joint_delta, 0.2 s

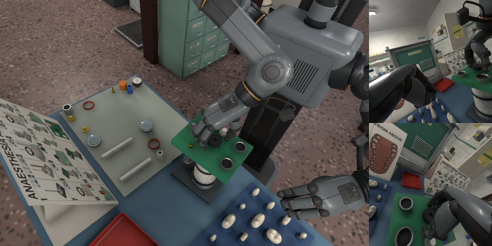R joints 122 52 -97 124 88 -89 126, 503 -28 230, -1 0 -100, 82 -57 -1, 49, tips 17 13 123, 26 78 124, 6 79 124, -13 40 63. L joints 11 43 7 135 66 -68 22, 529 178 235, 23 -53 -82, -84 32 -44, 0, tips 16 -38 123, 24 -49 124, 6 -50 124, -13 -51 121. Torso joints 609. Base. Camera 849 101 723, -53 -35 -77, -63 78 7

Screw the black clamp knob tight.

R470602500577394640269499t500501501i500500500m500500500r500500503 L501501501500501499500500t500497499i500497500m500500499r499499500 T499 B500500500
